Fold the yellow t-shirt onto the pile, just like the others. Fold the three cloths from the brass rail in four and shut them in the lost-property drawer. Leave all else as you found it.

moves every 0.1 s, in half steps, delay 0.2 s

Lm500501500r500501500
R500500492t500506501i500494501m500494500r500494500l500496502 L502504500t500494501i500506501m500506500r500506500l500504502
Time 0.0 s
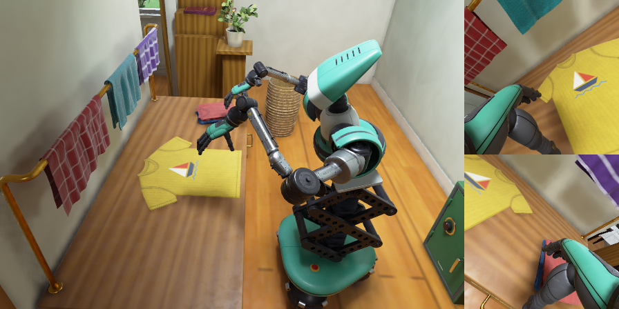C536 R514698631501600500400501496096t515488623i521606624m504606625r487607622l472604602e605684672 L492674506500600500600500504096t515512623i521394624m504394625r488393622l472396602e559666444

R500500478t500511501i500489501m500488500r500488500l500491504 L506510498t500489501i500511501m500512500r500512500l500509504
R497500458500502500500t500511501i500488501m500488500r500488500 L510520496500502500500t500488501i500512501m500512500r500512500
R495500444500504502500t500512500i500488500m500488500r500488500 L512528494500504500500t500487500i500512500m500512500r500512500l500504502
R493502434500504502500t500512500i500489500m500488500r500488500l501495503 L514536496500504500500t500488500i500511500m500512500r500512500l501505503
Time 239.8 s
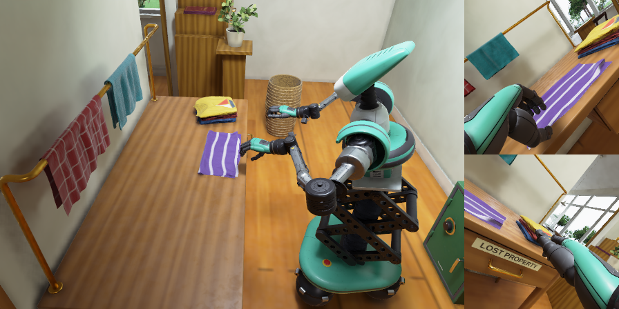C536 R563726636444581518424441527000t565596580i524581605m505584611r487579606l469564605e674685673 L525712549454587521579550464031t515477624i521430625m504430625r488430621l472428609e577677445

R468564492506484524500l499503501e476538490
R466558494504484524500l499504501
R462552497504486524500
R462552497506486524500l500503501
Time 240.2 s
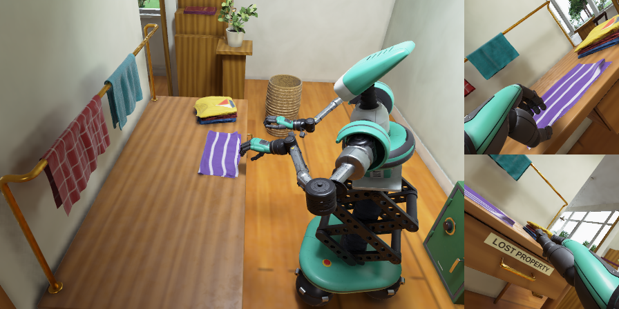C536 R556740634430570515433428517000t565596580i524581605m505584611r487578606l468568607e669693671 L525712549454587521579550464031t515477624i521430625m504430625r488430621l472428609e577677445

R460546497506486524500l500502501
R458542499506486524500l500502501
R454536501504488522500l499502501
R452534501502492522500l499503501
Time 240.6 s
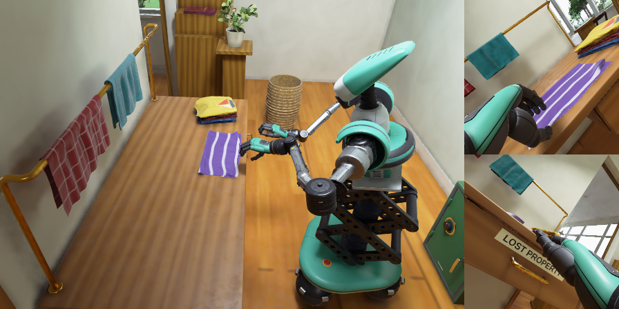C536 R548749634418556509444417508000t565596580i524581605m505584611r487578606l467572608e662703667 L525712549454587521579550464031t515477624i521430625m504430625r488430621l472428609e577677445

R448528501502496520500
R448524501502498518500
R454514503502500514500
R464510503500500510500e460514475
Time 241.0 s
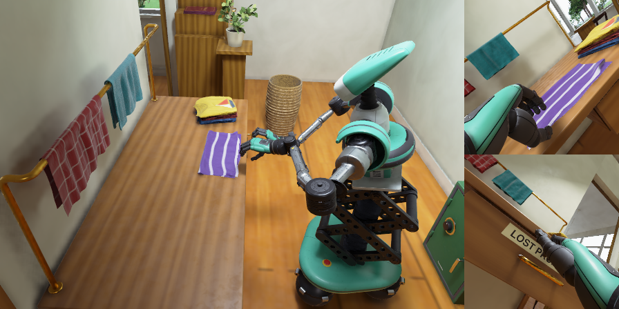C536 R537756634410543506457410503000t565596580i524581605m505584611r487578606l466575609e652710660 L525712549454587521579550464031t515477624i521430625m504430625r488430621l472428609e577677445

R478504502500502506500
hold
hold
hold
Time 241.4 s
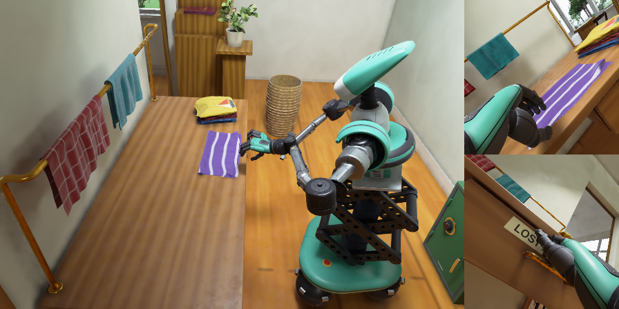C536 R531757634407537507463407503000t565596580i524581605m505584611r487578606l466575609e646713656 L525712549454587521579550464031t515477624i521430625m504430625r488430621l472428609e577677445

R498504498
R496510496
R494520494
R496528492
R496530494
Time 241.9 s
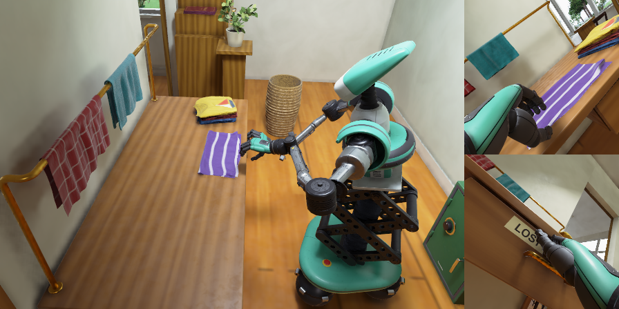C536 R531758634407537507463407503000t565596580i524581605m505585611r487578606l466575609e645714655 L525712549454587521579550464031t515477624i521430625m504430625r488430621l472428609e577677445

R496524498
R498518500
R500516500l501496500
R504514500l502492500
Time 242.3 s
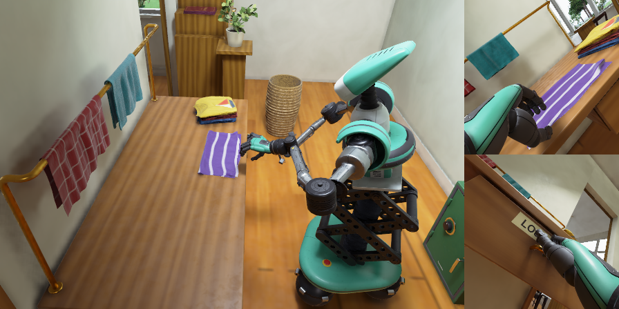C536 R530762633407536507464407502000t565596580i524581605m505586610r487578606l466578609e644716653 L526712549454587521579550464031t515477624i521430625m504430625r488430621l472428609e577677445

R508512500l502490500
R512512498l502490500
R518512498l501490500
R524512498l500491501
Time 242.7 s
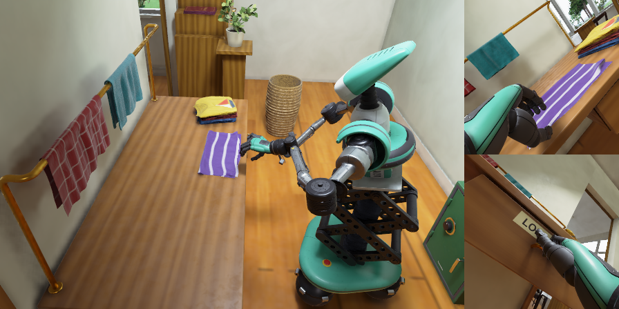C536 R531763633407537507463407501000t565596580i524581605m505584611r487578606l467578608e645715654 L525712549454587521579550464031t515477624i521430625m504430625r488430621l472428609e577677445

R532512496496500500500l499492501
R540512495
R546514497
R554514497
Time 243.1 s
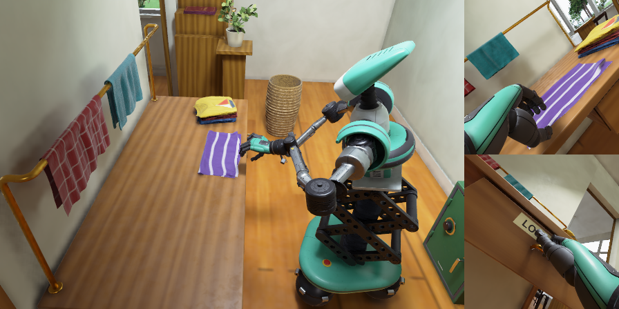C536 R534763633408538506462407501000t565596580i524581605m505584611r487579606l466581609e647714656 L525712549455587521579550464031t515477624i521430625m504430625r488430621l472428609e577677445

R558514497
R562514495
R564514495
R566514495
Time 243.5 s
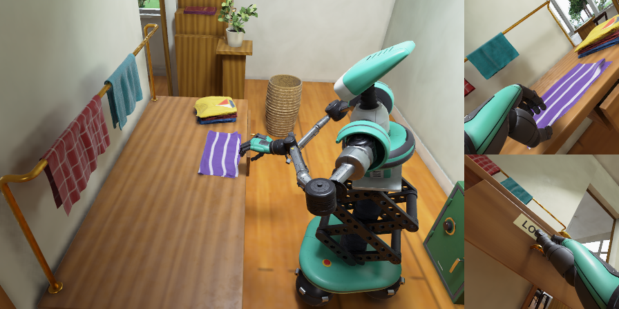C536 R541763632408538506462408500000t565596580i524581605m505584611r487579606l466582609e653713658 L525712549455587521579550464031t515477624i521430625m504430625r488430621l472428609e577677445

R568512495e532496510
R570514495e532496510
R570512495e532498508
R568514495
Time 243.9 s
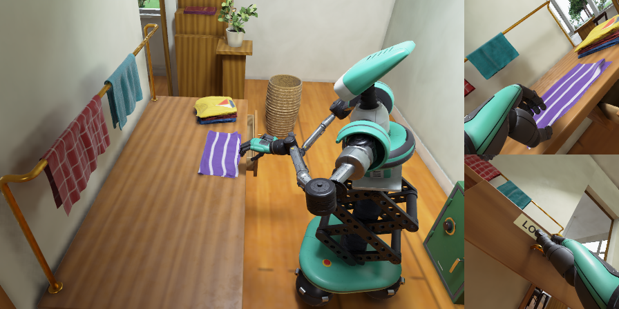C536 R552763632408538506462408500000t565596580i524581605m505584611r487579606l465582609e660711661 L525712549455587521579550464031t515477624i521430625m504430625r488430621l472428609e577677445

R566512495
R562512493
R558512493
R552514495
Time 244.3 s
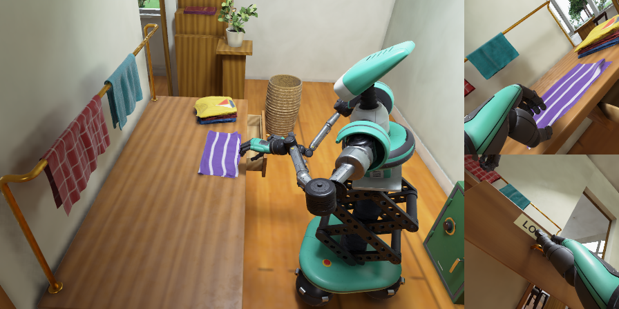C536 R562763631408538506462408500000t565596580i524581605m505584611r487579606l465582609e666709663 L525712549455587521579550464031t515477624i521430625m504430625r488430621l472428609e577677445

R546512495
R536512495
R528512496
hold
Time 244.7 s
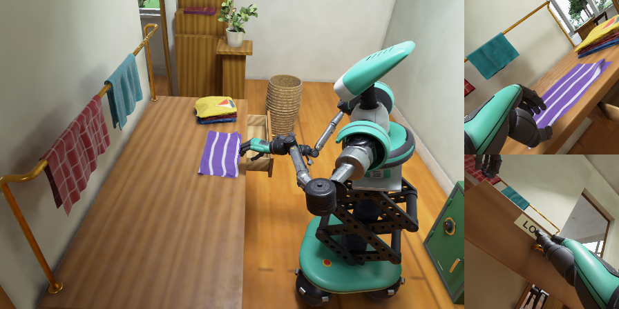C536 R569763631408538506462408500000t565596580i524581605m505584611r487579606l464582609e669707664 L525712549454587521579550464031t515477624i521430625m504430625r488430621l472428609e577677445

R518512496
hold
hold
R520512496
R524510496
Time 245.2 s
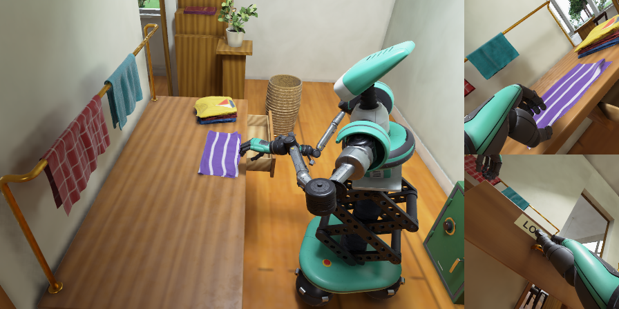C536 R571763630408538506462408500000t565596580i524581605m505584611r487579606l464582608e670707664 L525712549454587521579550464031t515477624i521430625m504430625r488430621l472428609e577677445

R526510496
R524510496
hold
hold
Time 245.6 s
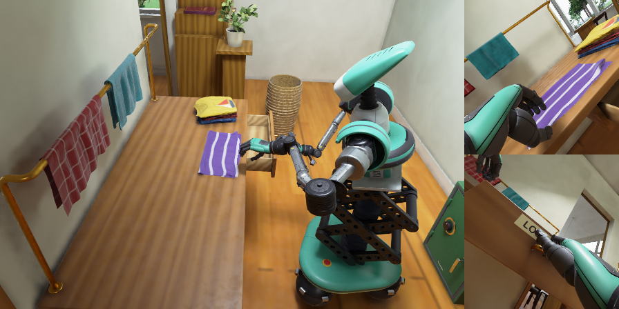C536 R572763630408538506462408500000t565596580i524581605m505584611r487579606l464582608e671707665 L525712549455587521579550464031t515477624i521430625m504430625r488430621l472428609e577677445

hold
R522508496
R530508496
R536508495
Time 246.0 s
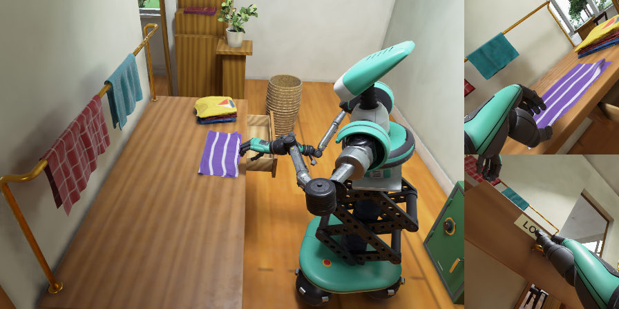C536 R573763630408538506462408501000t565596580i524581605m505584611r487579606l464582609e671707665 L525712549455587521579550464031t515477624i521430625m504430625r488430621l472428609e577677445

R538508495
R540508495
R540508493
R540508493
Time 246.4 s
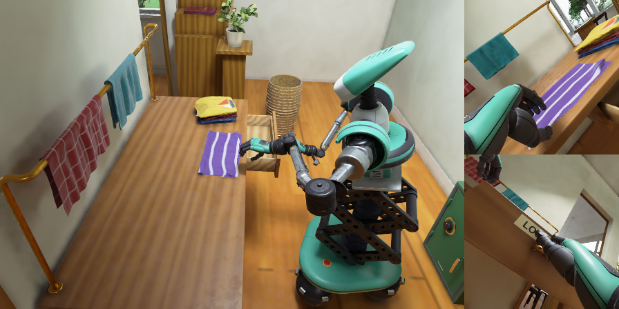C536 R578763630408538505462408501000t565596580i524581605m505584611r487579606l464582609e674705665 L525712549455587521579550464031t515477624i521430625m504430625r488430621l472428609e577677445

R538508495
R536510495
R532510496
R526508496
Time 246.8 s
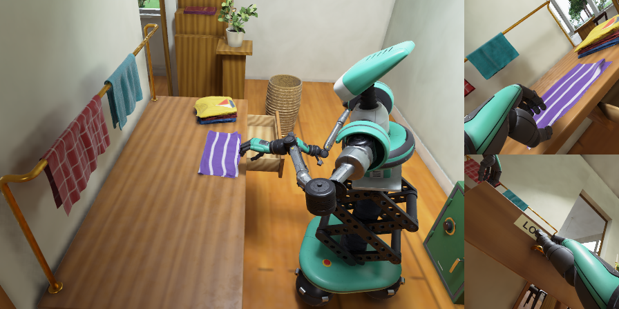C536 R582763630408538505462408501000t565596580i524581605m505584611r487579606l463582609e676704666 L525712549455587521579550464031t515477624i521430625m504430625r488430621l472428609e577677445

hold
hold
hold
R522510496
R530510496
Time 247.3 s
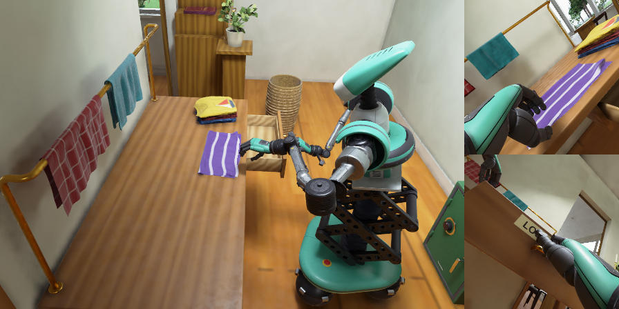C536 R584763630408538505462408501000t565596580i524581605m505584611r487579606l463582609e677704666 L525712549455587521579550464031t515477624i521430625m504430625r488430621l472428609e577677445

R536508493
R534508494
hold
R518510496
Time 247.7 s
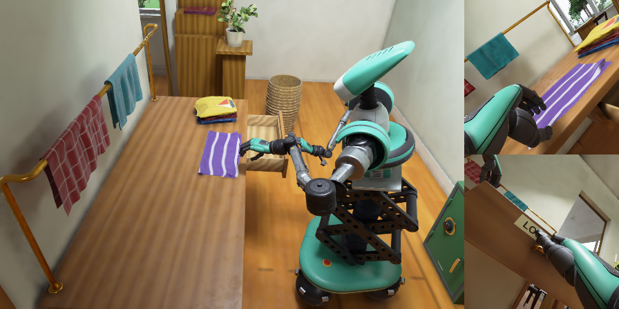C536 R587763629408538505462408501000t565596580i524581605m505584611r487579606l463582609e678703666 L525712549455587521579550464031t515477624i521430625m504430625r488430621l472428609e577677445

hold
hold
R524508496
R532508494
R536510493
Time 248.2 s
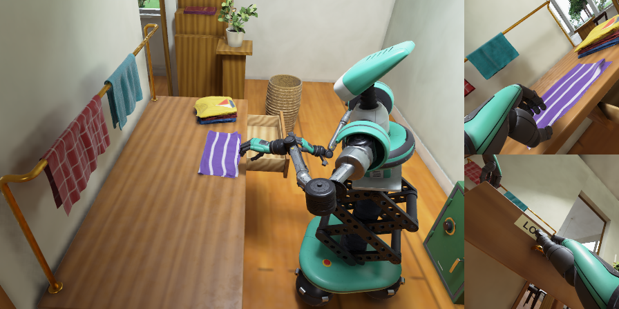C536 R588763629408538505462408501000t565596580i524581605m505584611r487579606l463582609e679703666 L525712549455587521579550464031t515477624i521430625m504430625r488430621l472428609e577677445

R532510494
R526508496
hold
hold
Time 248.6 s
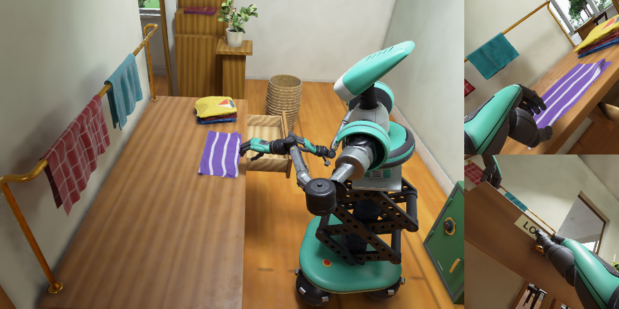C536 R591763629408538506462408501000t565596580i524581605m505584611r487579606l463582609e680702666 L525712549455587521579550464031t515477624i521430625m504430625r488430621l472428609e577677445

hold
R522510494
R530510494
R534510494
R532508494
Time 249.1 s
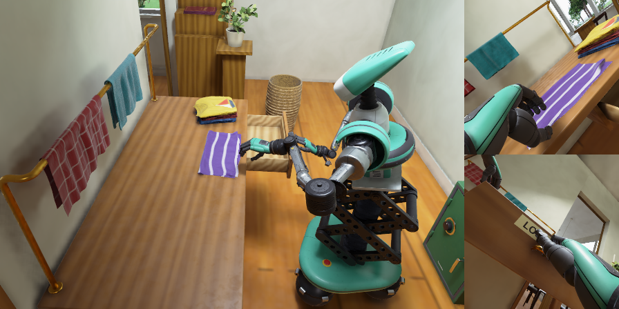C536 R593763629408538506462408501000t565596580i524581605m505584611r487579606l463582608e681702666 L525712549455587521579550464031t515477624i521430625m504430625r488430621l472428609e577677445

hold
hold
hold
R524510494
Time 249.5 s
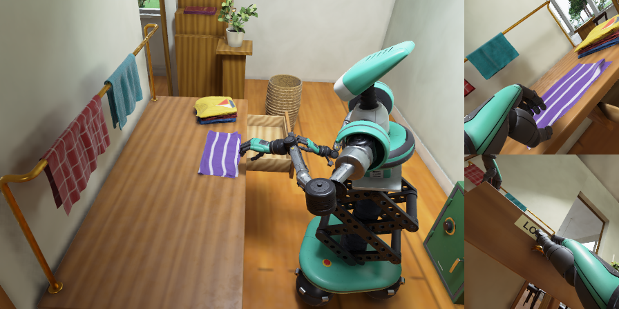C536 R595763629408538505462408501000t565596580i524581605m505584611r487579606l463582609e682701666 L525712549455587521579550464031t515477624i521430625m504430625r488430621l472428609e577677445

R530510494
R534510494e500506498
R532508494
R526508494
hold
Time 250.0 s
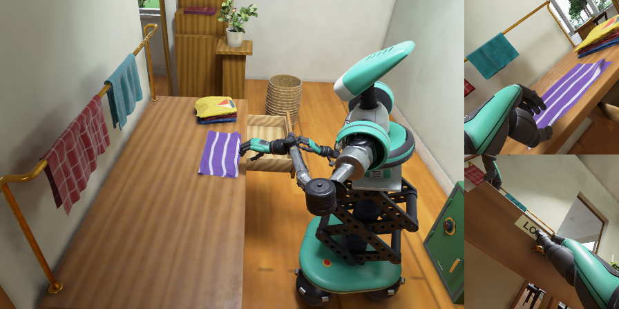C536 R598763629408538506462408501000t565596580i524581605m505584611r487579606l463583608e682700667 L525712549455587521579550464031t515477624i521430625m504430625r488430621l472428609e577677445

hold
hold
R520508494
R528508494
R530510494
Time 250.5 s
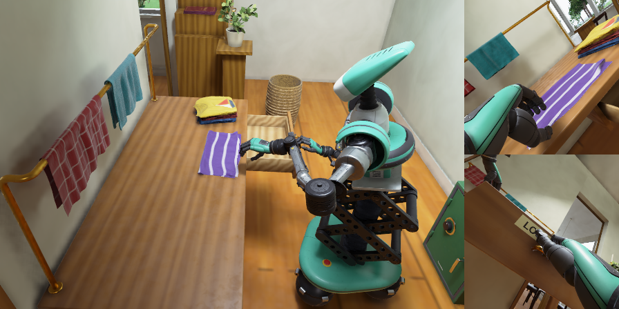C536 R599763629408538506462408501000t565596580i524581605m505584611r487579606l463582608e683700667 L525712549455587521579550464031t515477624i521430625m504430625r488430621l472428609e577677445

R528510494
hold
hold
R516508496
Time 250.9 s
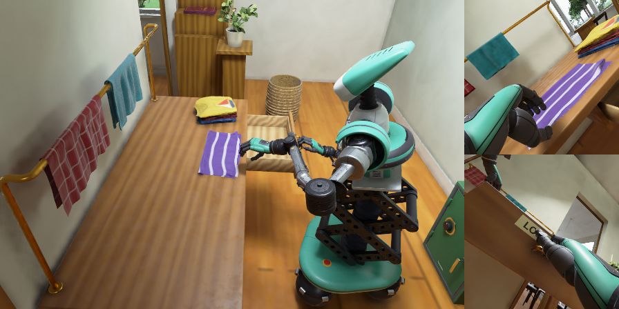C536 R602763628408538506462408501000t565596580i524581605m505584611r487579606l463583608e684700667 L525712549454587521579550464031t515477624i521430625m504430625r488430621l472428609e577677445

hold
R514508496
R504504496
R496498498
R496478500
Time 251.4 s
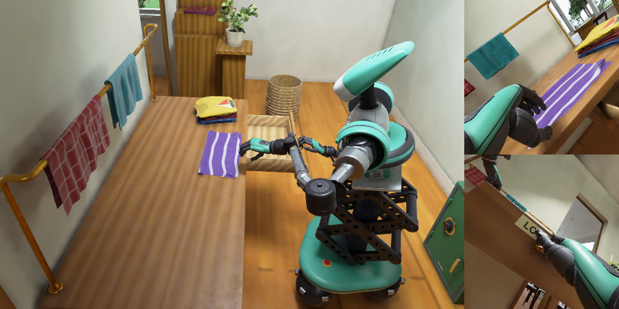C536 R602763628408538506462408501000t565596580i524581605m505584611r487579606l463582608e684700667 L525712549455587521579550464031t515477624i521430625m504430625r488430621l472428609e577677445

R500456500l502491500
R502438502498504500500l501494500
R504430506500504498500
R506428520502504496500
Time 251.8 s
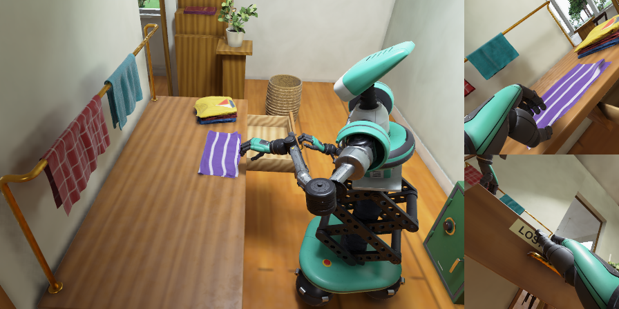C536 R601755629408539507462408503000t565596580i524581605m505584611r487579606l465570609e686695668 L525712549454587521579550464031t515477624i521430625m504430625r488430621l472428609e577677445

R508432534502504496500
R509436546502506494500
R509438552502506494500
R509442554502506494500
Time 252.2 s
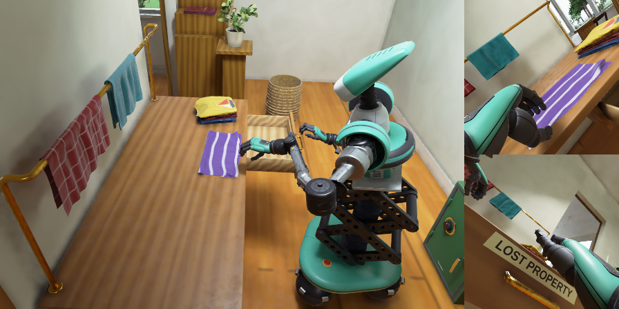C536 R603741635410542510458409503000t565596580i524581605m505584611r487579606l465569609e694680670 L525712549454587521579550464031t515477624i521430625m504430625r488430621l472428609e577677445

R507446552502504494500
R505450544504504492500
R501456536506504490500
R488458528508504486500e534448476
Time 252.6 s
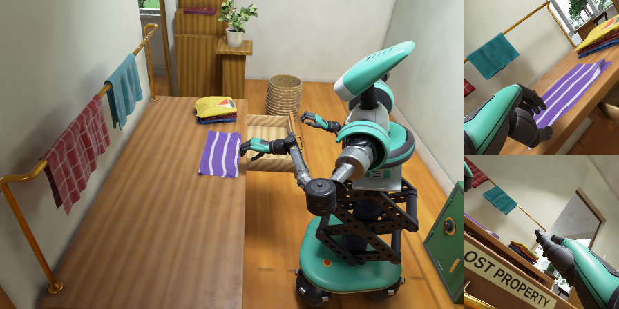C536 R604730645413547514453412503000t565596580i524581605m505584611r487579606l465569609e701664667 L525712549454587521579550464031t515477624i521430625m504430625r488430621l472428609e577677445

R476460524512502480500e532450474
R464460521514500478500
R454464519514500478500
R440464519514502480500
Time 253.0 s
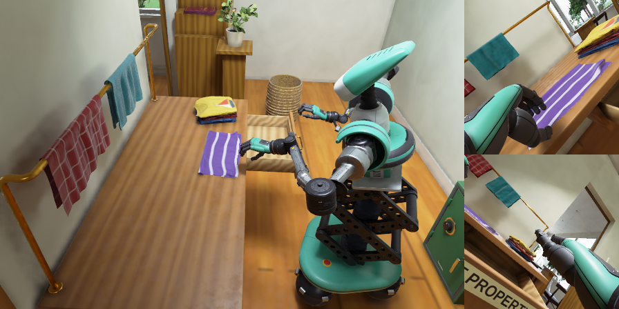C536 R600722651420556519442419497000t565596580i524581605m505584611r487578606l465569609e706653662 L525712549454587521579550464031t515477624i521430625m504430625r488430621l472428609e577677445

R432466517514502478500
R422468513514500478500
R414472509514500478500
R410476507514500480500
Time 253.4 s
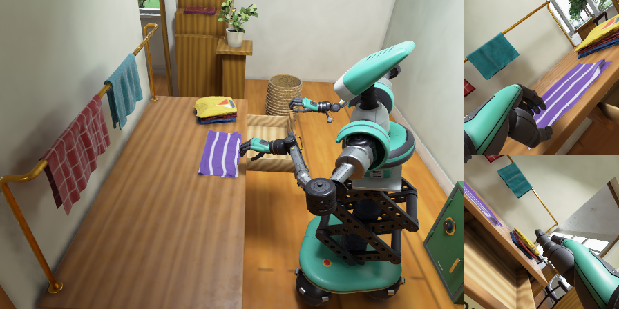C536 R587716655430567525430429490000t565596580i524581605m505584611r487578606l465569609e706654663 L525712549454587521579550464031t515477624i521430625m504430625r488430621l472428609e577677445

R414480503512500482500
R428484501510502486500
R446490499506502490500
R470496498504500494500
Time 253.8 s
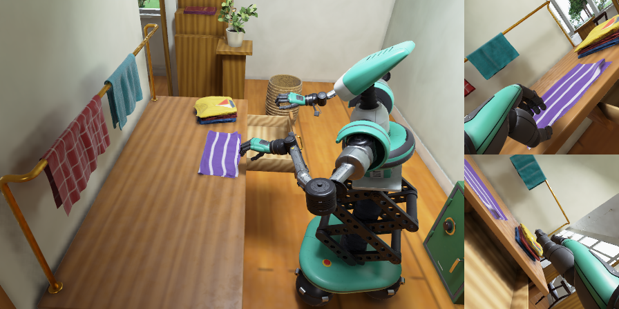C536 R571712656439573530421440485000t565596580i524581605m505584611r487578606l465569609e696663669 L525712549454587521579550464031t515477624i521430625m504430625r488430621l472428609e577677445

hold
hold
hold
Rt502498502i499500503
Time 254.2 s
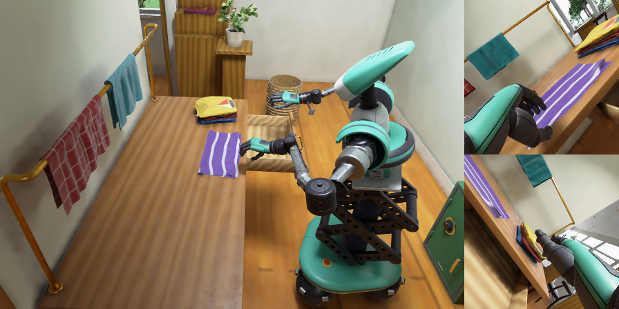C536 R567712655441574531420443483000t565596580i524581605m505584611r487578606l465569609e693667671 L525712549454587521579550464031t515477624i521430625m504430625r488430621l472428609e577677445

Rt511479515i499505512m500503504r500501502
Rt506447533i499518517m499510509r500508508l501507501
Rt477420541i499526513m499516512r500518513l503515500
Rt443416527i499518505m499516509r500520512l504524497
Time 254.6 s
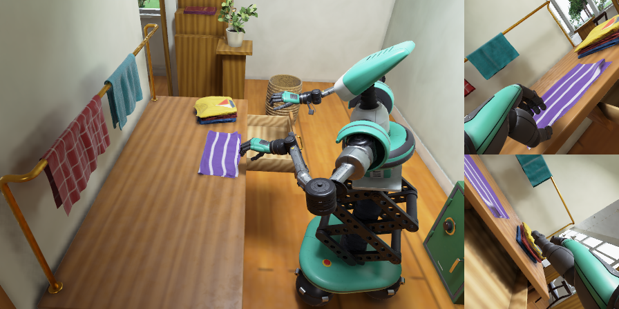C536 R567712656441574531420443484001t575573596i523590618m505589616r487581610l466571610e693667671 L525712549454587521579550464031t515477624i521430625m504430625r488430621l472428609e577677445

Rt451448512i499504501m500508504r500516507l506523495
Rt469472499i499498501m500505502l504516494
Rt489489497r500505500l502510495
Rt494494498
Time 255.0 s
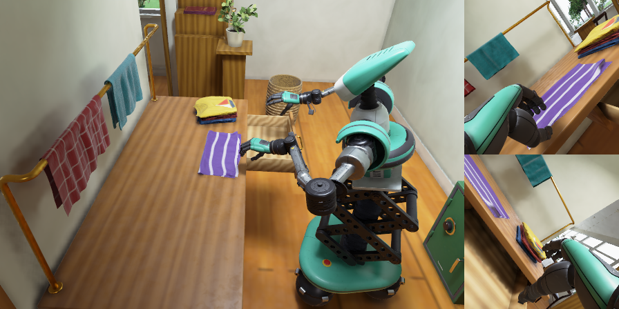C536 R567712656441574531420443484096t521494625i521606624m504604625r487604622l471598605e693667671 L525712549454587521579550464031t515477624i521430625m504430625r488430621l472428609e577677445

hold
hold
R490498496500496496500t499508501i500491501m500495499r500494500l500495503 L494496502498504498500t500505500i500495500m500495500r500495500l500495500
R480494488500492494500t500511501i500486501m500489499r500489500l500490505 L486494504498508498500l500494500
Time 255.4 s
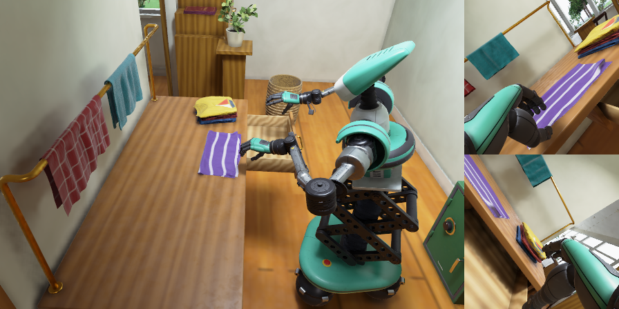C536 R567712656441574531420443484096t515488623i521606624m504606626r487607621l472602603e693667671 L525712549454587521579550464031t515477624i521430625m504430625r488430621l472428609e577677445

R468490480500486490500t500512501i500486501m500488500r500488500l500489505 L478490508496514496500r500496500
R460486475500482486500t500512500i500488500m500487500r500488500l500489503 L474490510496516494500
R452484469500480484500t500512500i500488500m500487500r500487500l500488501 L470486512496520494500
R449486465500478484500t500512500i500489500m500488500r500488500l500489500 L468486514496522494500
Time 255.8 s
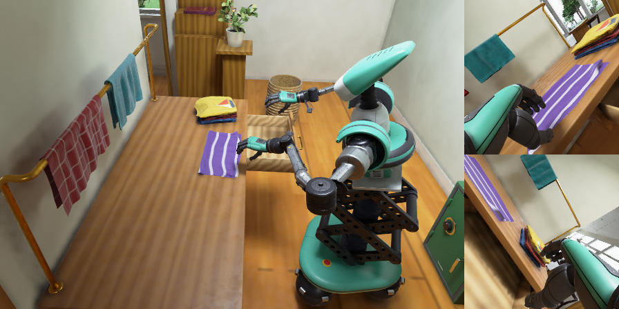C536 R561710652443578526418448477073t515502624i521588626m504592625r487593621l472589609e689673672 L522711550459588522577547457041t515481624i521425625m504425625r488425621l472422609e577676445

R451488463500476482500t500512500i500494500m500488500r500488500l500497499 L466486514494522494500
R453488463500474482500t500504500i500495500m500495500r500495500l500497500 L468486516494520494500
R455488461500474482500t500503500i500496500m500495500r500495500 L470488516494522494500
R457488461500474484500t500499500i500499500m500500501l500498500 L470488518494522492500
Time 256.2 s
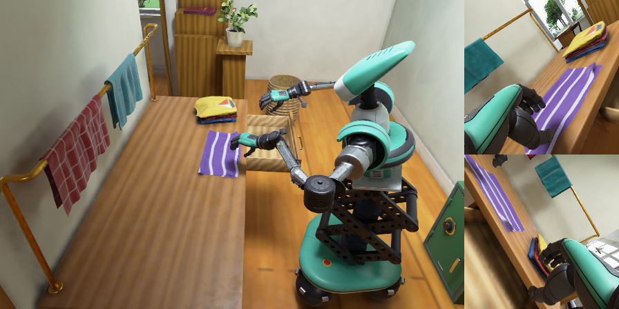C536 R551708645450585517417458463047t515516624i521578626m504578625r487578621l472579609e675683673 L515708554466591523571541443041t515481624i521425625m504425625r488425621l472422609e575675447

R459490461500476484500t500507499i500496499m500498500 L470490516494522492500
R461490461500476482500t500502500i500499500m500498500 L472490518496522494500
R463492461500476482500t500504500i500497500 L474492520496520494500
R465492458500476484500t500499500i500501500 L476492520494520494500
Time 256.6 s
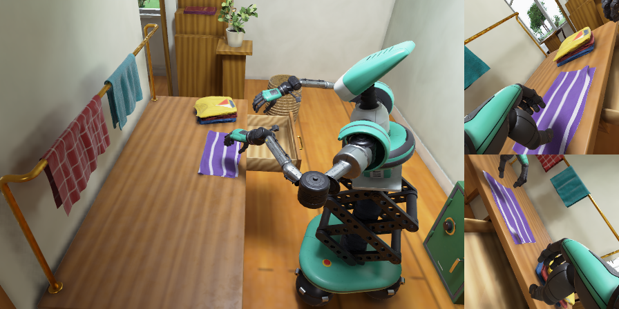C536 R543706636459591508420468449041t515519624i521574625m504576625r487576622l472577609e659687672 L510707558475594524563535431041t515481624i521425625m504425625r488425621l472422609e571674451

R469494458500476484500 L478494520494522494500
R473494458500476482500t500499500 L480494520494522494500
R477496458502476482500 L480496522494522494500
R479498456502476484500 L482496522494522494500
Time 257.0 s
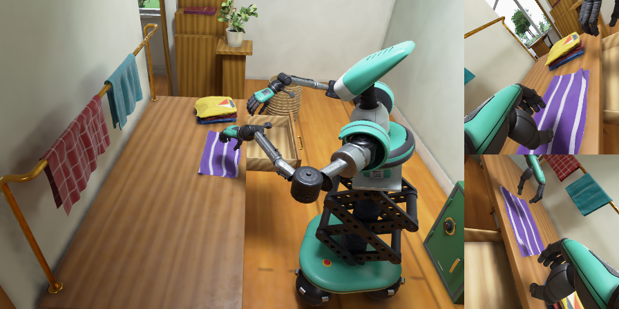C536 R537705628469595502427477436041t515518624i521575625m504575625r487576622l472577609e644688668 L506705562483596523554529421041t515481624i521425625m504425625r488425621l472422609e566674457

R481498456502474488500 L484498522494520496500e477494536
R483498456502474490500 L484500524492520498500
R487498454504472492500 L486500526490520498500
R487500454504472492500 L486500526490520498500
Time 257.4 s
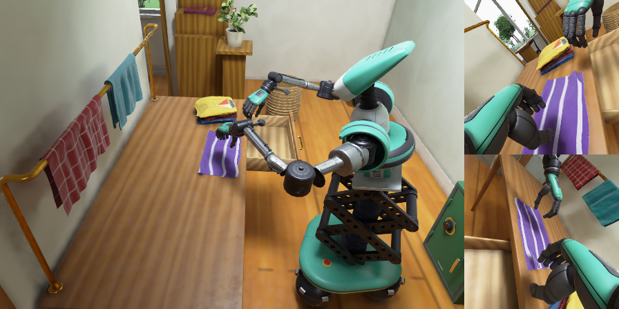C536 R533705619478598498438485423041t515518624i521575625m504575625r487576622l472577609e632687663 L502705567489597521542523412041t515481624i521425625m504425625r488425621l472422609e561673464

R487502452504472492500 L486498526490520498500
R487502452504472490500 L486500528490520498500
R489502450504472490500e451482463 L488500528490520498500
R487500450504474492500 L488500528490520498500
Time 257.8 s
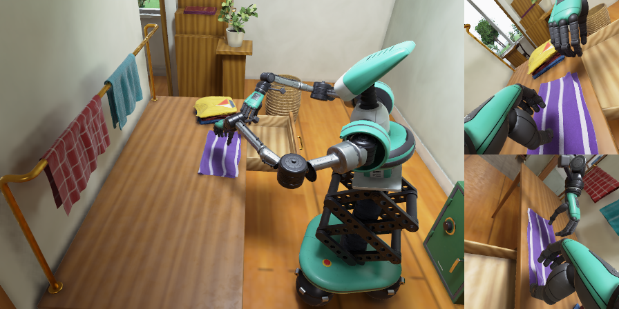C536 R531706609485599497454491412041t515518624i521575625m504575625r487576622l472577609e622685656 L500705572494599515529516406041t515481624i521425625m504425625r488425621l472422609e556673474

R489504450504474492500 L488500530490520498500
R491504448504472492500 L488500532490520498500
R493504448504472492500 L490502532490520498500
R495506448504472492500 L492504532492520498500
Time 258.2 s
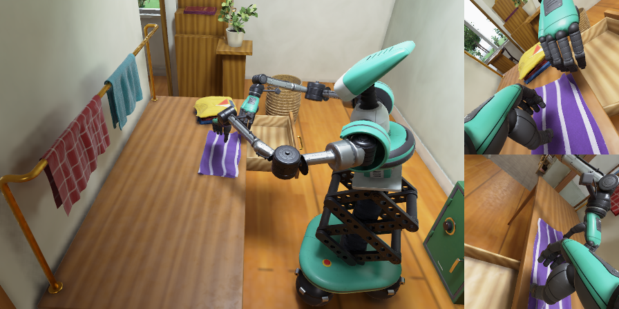C536 R529706599492600498472495404041t515518624i521575625m504575625r487576622l472577609e612682647 L497706578497600508515508401041t515481624i521425625m504425625r488425621l472422609e553672487

R497506450504474492500 L494504530492518498500
R497506454504476492500 L494502528492518498500
R499504462502480494500 L496502524492514498500
R500504472502486496500 L498502518494510500500
